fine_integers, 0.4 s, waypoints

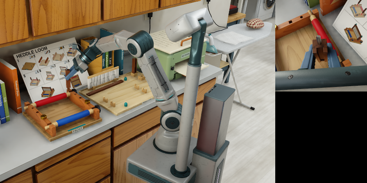R 646 87 197, 46 56 -69, 77 -63 0, 21. Base. Camera -546 1293 1017, 47 -75 -47, -83 -55 5
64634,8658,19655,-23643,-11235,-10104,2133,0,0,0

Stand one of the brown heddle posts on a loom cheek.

65848,23853,19034,-21104,-14155,-9086,44,1,0,2
